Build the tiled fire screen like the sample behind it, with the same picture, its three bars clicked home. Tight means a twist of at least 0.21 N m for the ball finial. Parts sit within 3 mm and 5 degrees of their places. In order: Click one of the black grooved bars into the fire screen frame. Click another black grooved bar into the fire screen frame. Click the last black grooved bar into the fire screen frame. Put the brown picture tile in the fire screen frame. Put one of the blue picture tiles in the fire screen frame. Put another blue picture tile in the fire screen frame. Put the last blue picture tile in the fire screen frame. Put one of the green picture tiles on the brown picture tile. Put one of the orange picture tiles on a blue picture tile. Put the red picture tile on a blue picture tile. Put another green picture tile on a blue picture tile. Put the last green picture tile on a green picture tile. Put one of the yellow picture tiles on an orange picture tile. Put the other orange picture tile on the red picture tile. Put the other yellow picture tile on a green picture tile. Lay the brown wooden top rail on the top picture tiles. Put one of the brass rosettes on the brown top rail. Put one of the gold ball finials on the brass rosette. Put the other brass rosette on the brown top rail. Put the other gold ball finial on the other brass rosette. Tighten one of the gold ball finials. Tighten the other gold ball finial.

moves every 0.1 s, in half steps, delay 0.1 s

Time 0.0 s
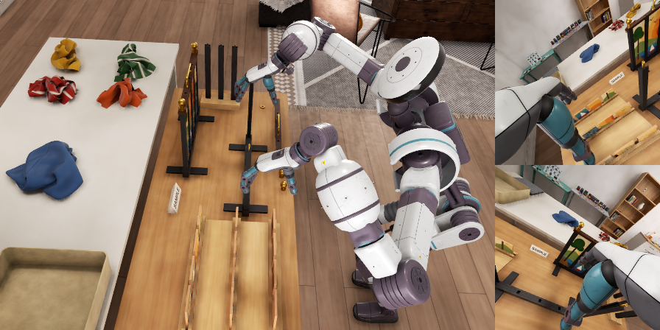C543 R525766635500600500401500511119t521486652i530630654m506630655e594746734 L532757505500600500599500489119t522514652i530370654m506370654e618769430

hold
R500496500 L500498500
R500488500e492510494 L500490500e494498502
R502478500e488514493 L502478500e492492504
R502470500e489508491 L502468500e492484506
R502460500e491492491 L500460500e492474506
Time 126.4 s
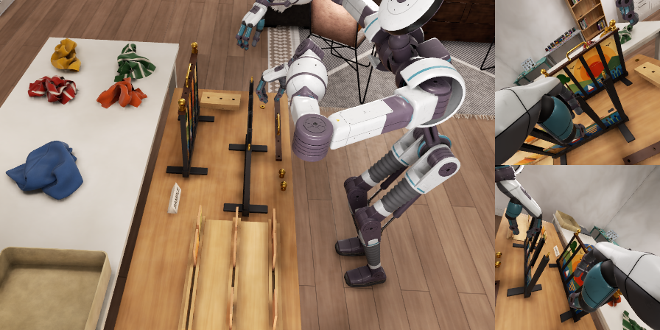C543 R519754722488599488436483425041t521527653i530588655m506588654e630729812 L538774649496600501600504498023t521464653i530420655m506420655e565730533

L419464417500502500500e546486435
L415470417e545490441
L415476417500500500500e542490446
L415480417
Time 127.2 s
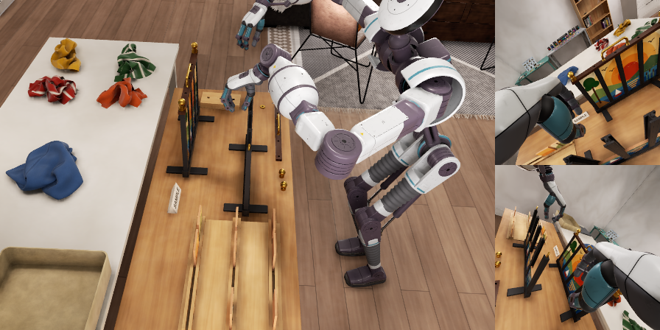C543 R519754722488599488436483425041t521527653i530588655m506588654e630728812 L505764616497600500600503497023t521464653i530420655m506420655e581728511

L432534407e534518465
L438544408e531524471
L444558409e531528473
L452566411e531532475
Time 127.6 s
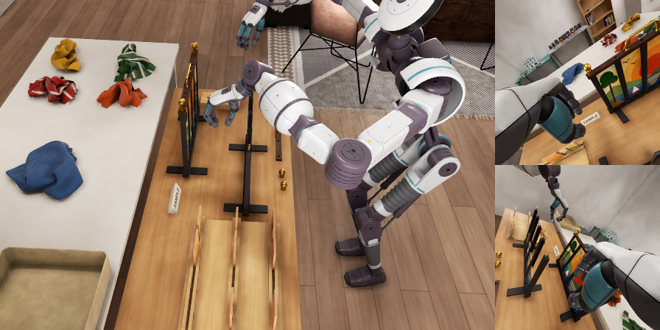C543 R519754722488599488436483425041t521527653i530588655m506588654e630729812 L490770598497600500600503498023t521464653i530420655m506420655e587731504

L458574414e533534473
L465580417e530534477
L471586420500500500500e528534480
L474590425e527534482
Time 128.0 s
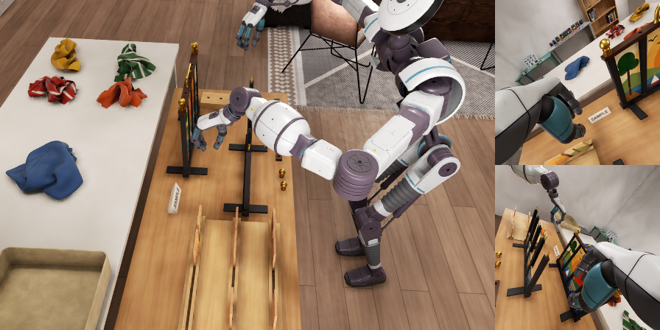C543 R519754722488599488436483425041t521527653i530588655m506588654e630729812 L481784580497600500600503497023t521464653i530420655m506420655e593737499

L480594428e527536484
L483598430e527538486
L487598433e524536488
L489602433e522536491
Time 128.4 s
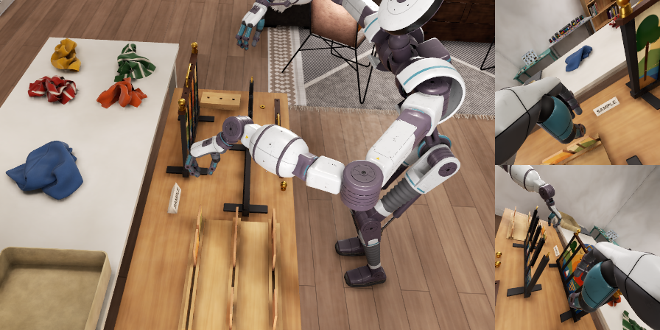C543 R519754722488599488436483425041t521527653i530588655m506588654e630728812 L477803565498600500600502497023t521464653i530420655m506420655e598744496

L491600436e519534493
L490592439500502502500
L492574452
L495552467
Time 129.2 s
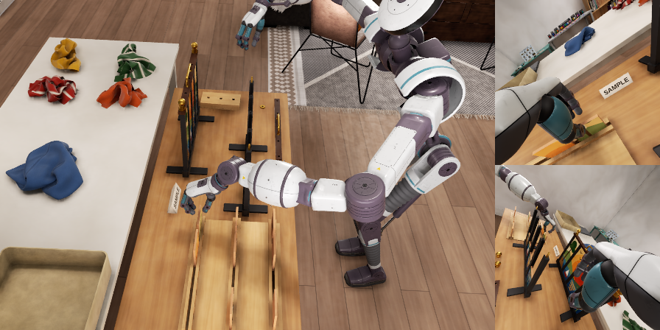C543 R519754722488599488436483425041t521527653i530588655m506588654e630728812 L474830548497600500600503496023t521464653i530420655m506420655e603754495

hold
L500512500t500498500i500502500m500502500
L500526500t500496499m500502499
L500542500t500492498i500504499m500503499
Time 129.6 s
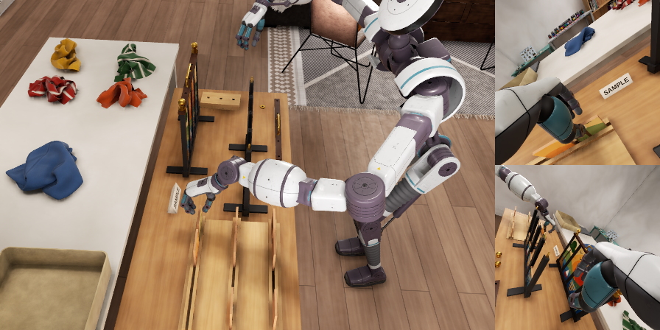C543 R519754722488599488436483425041t521527653i530588655m506588654e630728812 L474830548497600500600503496023t521464653i530421655m506421655e603754495

L498548500500498500500t500499500i500501500m500501500e494516509
L498544500
L498530500t500503501
L500516500
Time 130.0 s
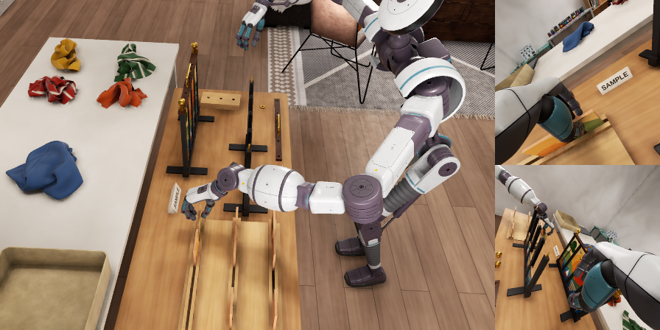C543 R518754722488599488436483425041t521527653i530588655m506588654e630728812 L474839548497600500600503497017t521460653i530423655m506423655e602757496

hold
hold
Lt500498500i500502500m500502500
Lt500495500i500505500m500505500
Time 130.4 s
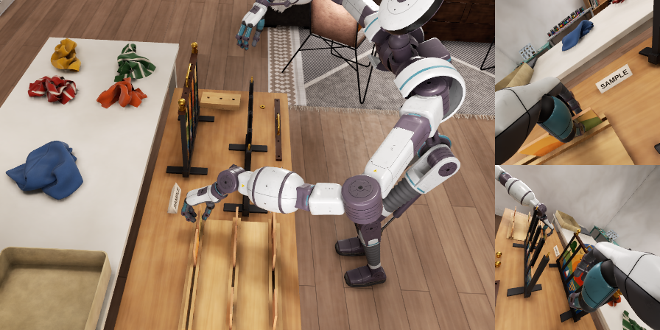C543 R519754722488599488436483425041t521527653i530588655m506588654e630728812 L474841548497600500600503497018t521461653i530423655m506423655e602758497

Lt500495500i500505500m500505500
Lt500495500i500505500m500506500
Lt500496500i500505500m500506500
Lt500496500i500505500m500506500
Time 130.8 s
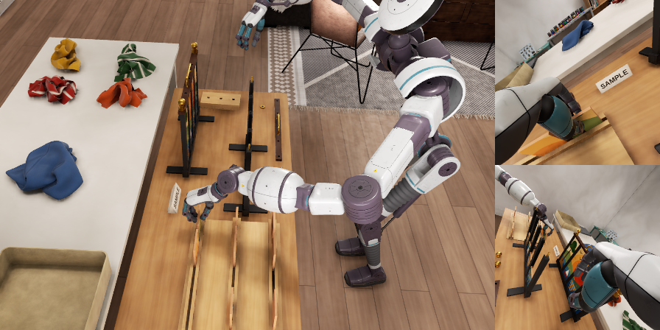C543 R519754722489599488436483425041t521527653i530588655m506588654e630728812 L474841548497600500600503497007t522456653i530428655m506429655e602758497

Lt500501500i500506500m500500499
Lt500493497i500504498m500502498
Lt501485495i499507496m500504497
Lt502478492i499510495m500507497
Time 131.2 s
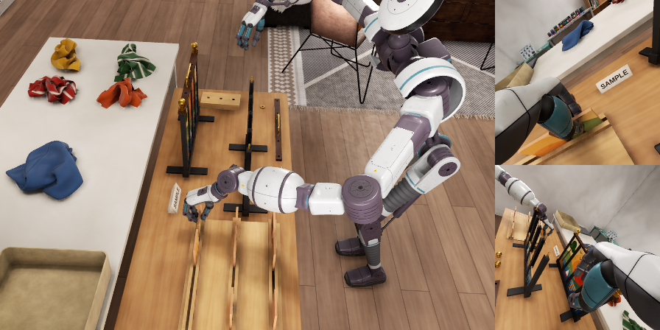C543 R519754722488599488436483425041t521527653i530588655m506588654e630728812 L474841548497600500600503497004t521456653i530432655m506431654e602758497

Lt502481494
hold
hold
L500478500
L500452502
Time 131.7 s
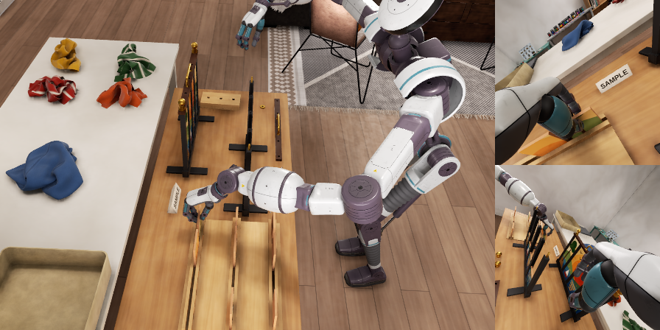C543 R519754722488599488436483425041t521527653i530588655m506588654e630728812 L474841548497600500600503497003t521454653i530431654m506431654e602758497

L502422511
L507406521e498460489
L507392532e493454491
L507388540e491454494
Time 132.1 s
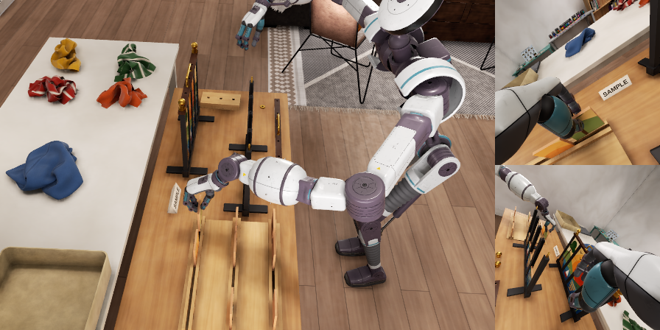C543 R519754722489599488436483425041t521527653i530588655m506588654e630728812 L474825550497600500600503497003t521454653i530431654m506431654e603753495

L511390544e490458498
L513388545500500498500e490458500
L519388546e490458500
L527392547e492458499
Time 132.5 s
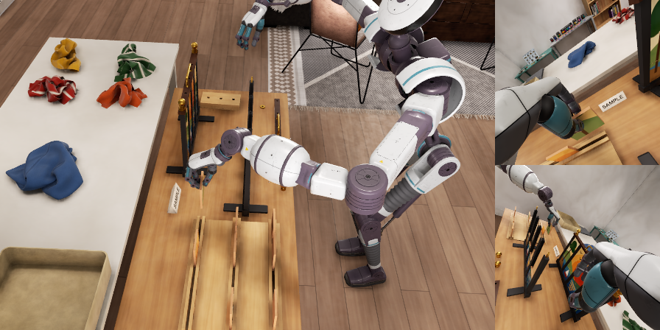C543 R518754722489599488436483425041t521527653i530588655m506588654e630728812 L477803559497600500600503497003t521454653i530431654m506431654e601745494

L533394546e496458497
L539394547e498460498
L547396544e501460496
L553402544e505460493
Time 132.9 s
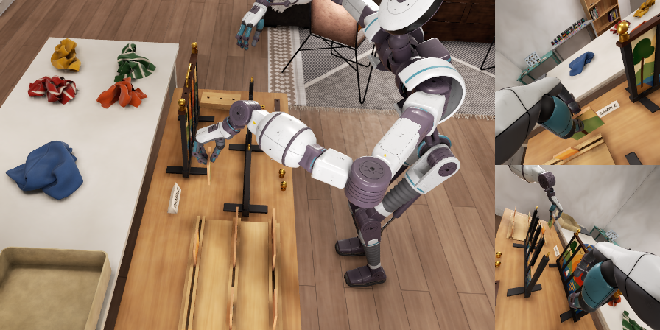C543 R518754722489599488436483425041t521527653i530588655m506588654e630728812 L483782568497600500600503497003t521454653i530431654m506431654e601736493

L562406543500498500500e507462493
L566406544e507460495
L574414543e509464493
L576420543e509464493
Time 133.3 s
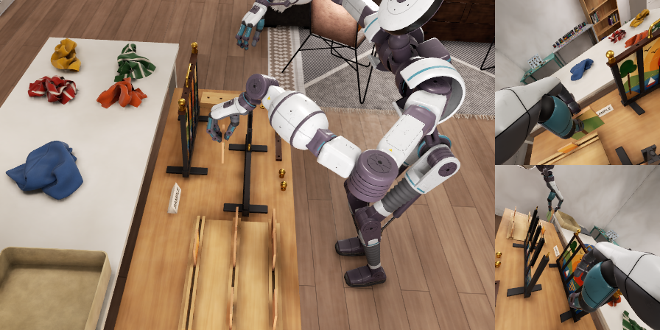C543 R518754722489599488436483425041t521527653i530588655m506588654e630728812 L496763577496600500600504499003t521454653i530431654m506431654e602729492

L582430544e512468492
L582440542e509470495
L571462534e512478492
L553480525e507488495
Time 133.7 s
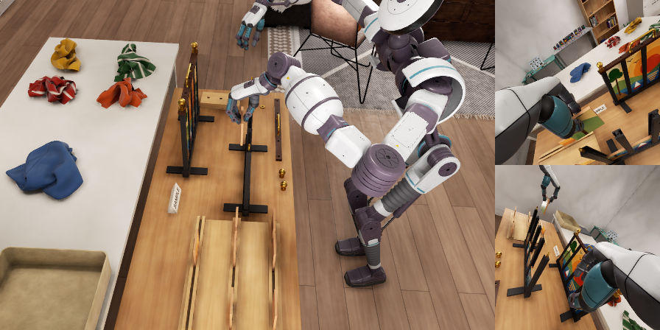C543 R519754722489599488436483425041t521527653i530588655m506588654e630728812 L512750585496600500600504499003t521454653i530431654m506431654e604722490

L528494513500500498500
hold
hold
hold
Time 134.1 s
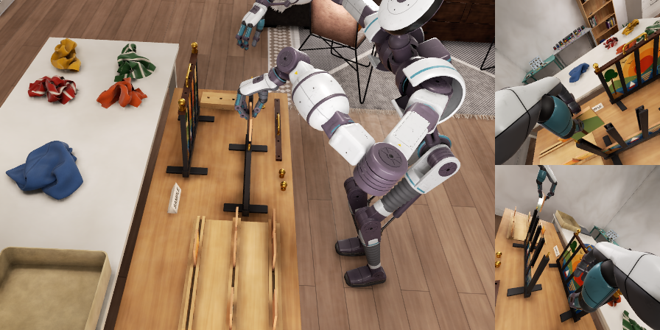C543 R519754722489599488436483425041t521527653i530588655m506588654e630728812 L517748587496600501600504499003t521454653i530431654m506431654e605721490

hold
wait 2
L501508504496506501500
L503518507492510501500
L503524509490508500500
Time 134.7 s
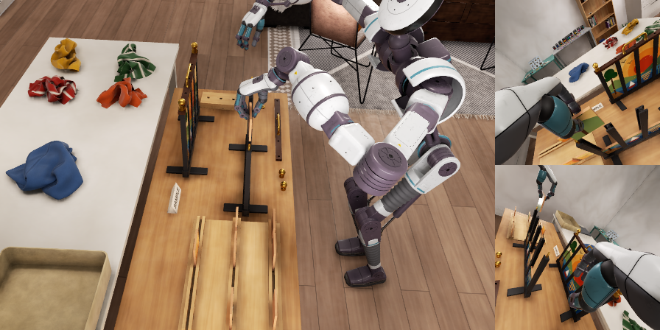C543 R519754722488599488436483425041t521527653i530588655m506588654e630728812 L517749587496600500600504497003t521454653i530431654m506431654e605721490

L500520510490502500500
L501516508488500500500
L501514504488500500500
L500516500490500500500
